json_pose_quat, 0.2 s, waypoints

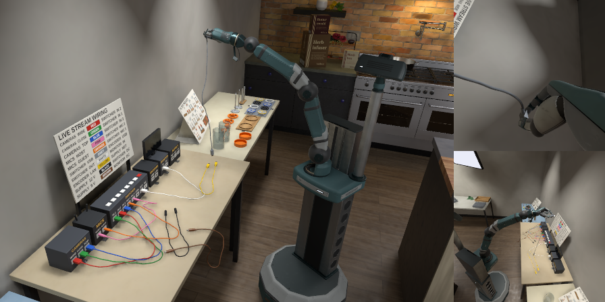R 394 -542 1672, 4 -99 -13, 84 -4 54, 3, tips 15 34 124, 16 59 125, 7 44 63. Base. Camera 1528 980 2043, -57 -67 -48, -77 63 3
{"arm": {"position": [0.394, -0.542, 1.672], "rotation": [0.585, 0.654, 0.373, -0.301], "gripper": 0.003, "thumb": [0.015, 0.034, 0.124], "index": [0.016, 0.059, 0.125], "middle": [0.007, 0.044, 0.063]}, "base": [0.000, 0.000, 0.000]}

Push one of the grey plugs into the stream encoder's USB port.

{"arm": {"position": [0.432, -0.516, 1.688], "rotation": [0.615, 0.631, 0.382, -0.279], "gripper": 0.000, "thumb": [0.018, 0.059, 0.113], "index": [0.021, 0.036, 0.114]}, "base": [0.000, 0.000, -0.001]}
